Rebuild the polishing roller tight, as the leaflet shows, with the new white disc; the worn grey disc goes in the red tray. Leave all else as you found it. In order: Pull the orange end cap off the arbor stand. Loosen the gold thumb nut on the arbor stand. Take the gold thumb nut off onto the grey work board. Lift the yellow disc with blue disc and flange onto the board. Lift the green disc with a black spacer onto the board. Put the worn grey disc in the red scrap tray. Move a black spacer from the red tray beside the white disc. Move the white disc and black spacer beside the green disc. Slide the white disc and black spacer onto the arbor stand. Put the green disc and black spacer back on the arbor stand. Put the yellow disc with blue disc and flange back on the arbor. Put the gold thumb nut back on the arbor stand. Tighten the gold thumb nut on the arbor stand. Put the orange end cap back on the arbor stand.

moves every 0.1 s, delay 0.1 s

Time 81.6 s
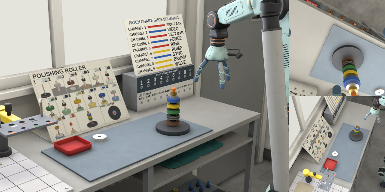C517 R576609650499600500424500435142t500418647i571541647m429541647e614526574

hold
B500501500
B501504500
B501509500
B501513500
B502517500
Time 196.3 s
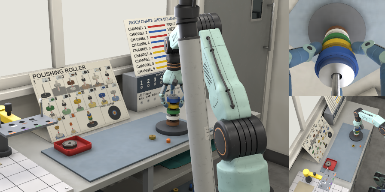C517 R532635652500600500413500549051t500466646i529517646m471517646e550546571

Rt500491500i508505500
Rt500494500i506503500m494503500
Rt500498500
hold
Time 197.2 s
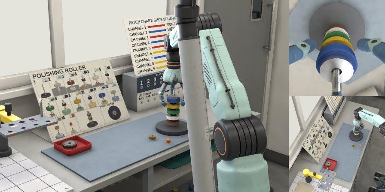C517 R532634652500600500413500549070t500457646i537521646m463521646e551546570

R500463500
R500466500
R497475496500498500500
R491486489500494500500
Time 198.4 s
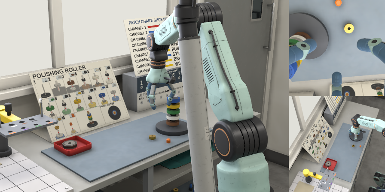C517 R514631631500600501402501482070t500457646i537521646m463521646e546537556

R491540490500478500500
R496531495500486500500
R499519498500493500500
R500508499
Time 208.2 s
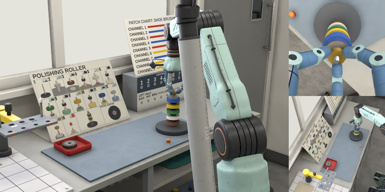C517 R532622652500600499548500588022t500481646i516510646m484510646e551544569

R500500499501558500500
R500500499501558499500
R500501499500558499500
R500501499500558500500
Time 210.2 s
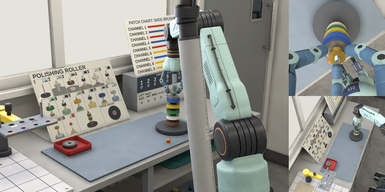C517 R532622652500600499587499452030t500476646i520511646m481512646e551544568

R500500500500441501500t500499500i501501500m498501500
R499500500500441501500i501501500
R500500501500442501500i501501500
R500500500500443500500m499500500
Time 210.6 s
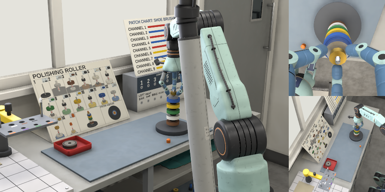C517 R532622652500600500593500537033t500475646i521512646m479513646e551544568

R500500500499443500500
R500500500499442501500
R500500500499442501500
R500500500500442501500
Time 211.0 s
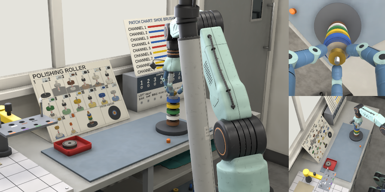C517 R532622652500600499521501598034t500475646i522512646m478513646e551544569

R500500500500442501500
R500500500500443500500
R500500500500443500500
R500500500500443501500
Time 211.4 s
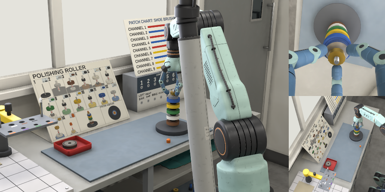C517 R532622652500600500439500579034t500475646i522512646m478513646e551544568

R500500500499442501500
R500500500499442500500
R500500500500443500500
R500500500500443501500
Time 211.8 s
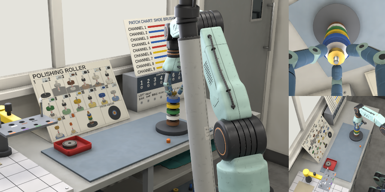C517 R532622652500600499400500504034t500475646i522512646m478513646e551544569

R500500500500443501500
R500501500500442500500
R500500500500442500500
R500500500500442501500
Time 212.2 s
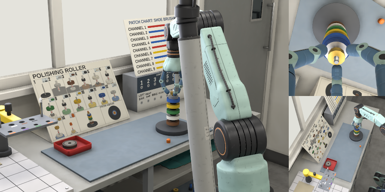C517 R532622652500600499432500427034t500475646i522512646m478513646e551544568

R500500500500446501500
R500500500500466500500
hold
R500500500500498500500
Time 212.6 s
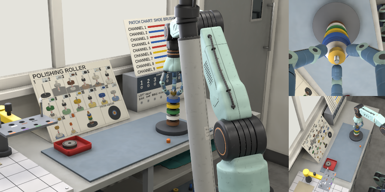C517 R532622652500600500488500401034t500475646i522512646m478513646e551544568

hold
hold
R500500500500501500500t500504500i496498500m504498500
R500500500500502500500
R500500500500506500500i496498500m504498500
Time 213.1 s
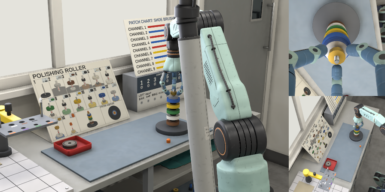C517 R532622652500600500488500401034t500475646i522512646m478513646e551544568

R500500500500513500500t500499500i499500500m501500500
R500500500500530500500t500504499i494497498m505497498
R500500500500547499500t500506498i492495496m508495496
R500500500500555499500i493496497m507496497
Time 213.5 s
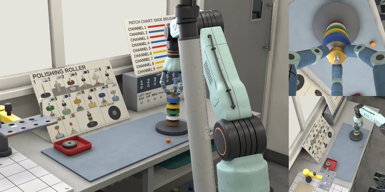C517 R532622652500600500464500407026t500478646i518511646m482511646e551544568

R499500500500557500500t500505498i492496496m507495496
R500500500500557500500t500506497i491496496m508494496
R500500500500557499500t500508497i489496495m509493495
R500500500500558499500t500509496i488495494m510492494
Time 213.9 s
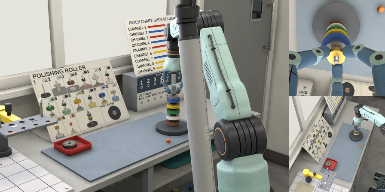C517 R532622652500600499411499454023t500479646i517509646m484510645e551544569

R500500499500557499500t500510496i487494494m512492494
R500500499500558499500
R500500500501557499500
R500500499501557500500
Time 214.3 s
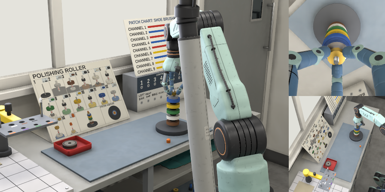C517 R532622652500600499412501548022t500480645i516509645m484510646e551544569

R500500499500557500500
R500500500500557500500
R499500500500558499500
R499500499500557499500
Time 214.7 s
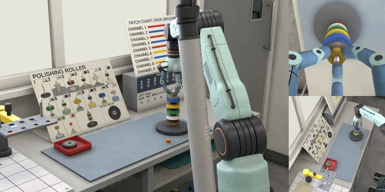C517 R532622652500600500480500598022t500481645i516509646m484510646e551544568

R500500499500556500500m513491493
R500500499501557500500
R499500499500558499500
R499500499500558499500
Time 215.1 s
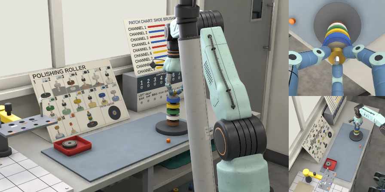C517 R533622652500600500560500580022t500481645i516510646m484510646e551544568

R499500500500557500500
R499500499501557500500
R499500499500558499500
R499500500500556499500t500508496i486494493m512490493
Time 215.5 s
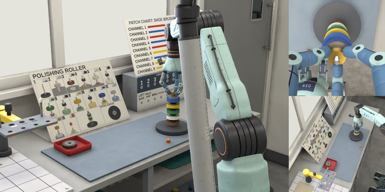C517 R533622652500600500600500505022t500481645i516510646m484511646e551544568

R499500500500557499500
R499500500501557500500
R499500500501553500500
R499500500500534500500
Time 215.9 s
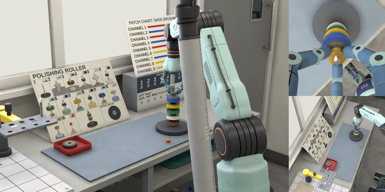C517 R533622652500600499570500428022t500481645i516510646m484510646e551544569

R499500500
R499500500500502500500
hold
hold
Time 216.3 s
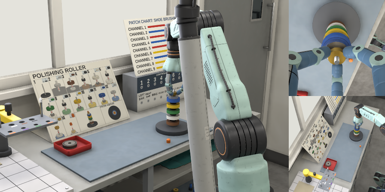C517 R533622652500600499545500411022t500481645i516510646m484510646e551544568

R499500500500498500500t500507497i490495495m509493495
R499500500500493500500t500502499i496498498m503498498
R499500500500473500500t500499500i501501500m499501500
R499500500500453500500t500497500i503501500m497502500
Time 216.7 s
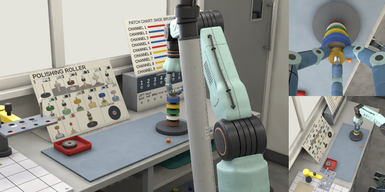C517 R533622652500600500553500415023t500480645i517511646m484510646e551544568

R499500500499444501500t500497500
R500500500499441501500
R501500500500441501500t500499500
R500500500500443501500t500501500
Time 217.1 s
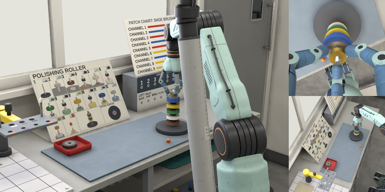C517 R532622652500600499598500483029t500477645i520512646m481512646e551544569

R500500500500443501500t500501500i501501500m499501500
R500500500500443500500t500499500i502501500m498501500
R500500500500442500500t500498501
R500500500499442501500m498500501
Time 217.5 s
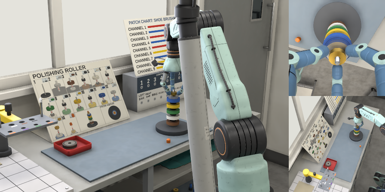C517 R532622652500600500583500555030t500478645i520512646m480512646e551544568

R500500500499442501500t500498501
R500500500500442501500i501500501
R500500500500442501500
R500500500500442500500
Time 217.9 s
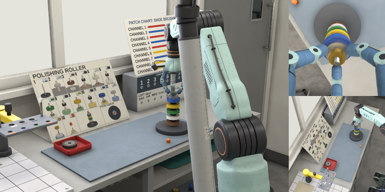C517 R532622652500600500500500600034t500475646i522512646m478512647e551544568

R500500500500442500500
R500500500499442500500
R500500500499443500500
R500500500500442501500
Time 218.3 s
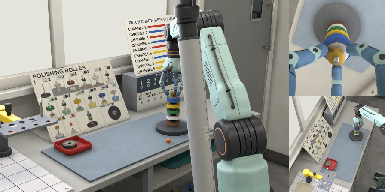C517 R532622652500600499424501565034t500475646i522512647m478512647e551544568

R500500500500442501500
R500500500500442500500
R500500500500442500500
R500500500499442501500
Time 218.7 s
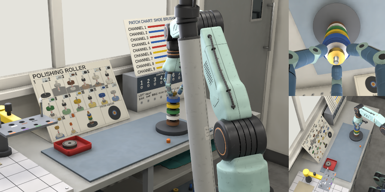C517 R532622652500600500401500483034t500475646i522512647m478512647e551544568

R500500500499442501500
R500500500500442500500
R500500500500442500500
R500500500500445501500
